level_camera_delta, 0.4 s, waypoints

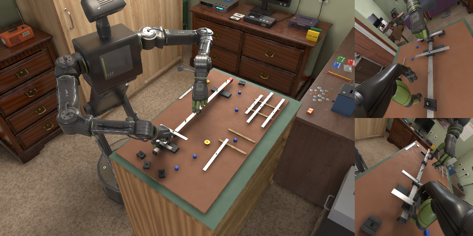R -104 989 848, 0 100 0, 61 0 79, 3, tips 17 33 106, 18 58 108, 6 45 63, -10 43 55, -22 42 51. L 71 944 1042, 0 100 0, 11 0 99, 38, tips 15 -20 125, 24 -73 126, 6 -74 126, -10 -40 66, -21 -39 60. Base. Camera 1926, -2 70 72, 100 3 0

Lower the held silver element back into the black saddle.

R500514499492500506497t499503497i501494497m500500501r500500500l500500500 L500501500500501500501t500500500i500500500m500500500r500500500l500500500 B500500500
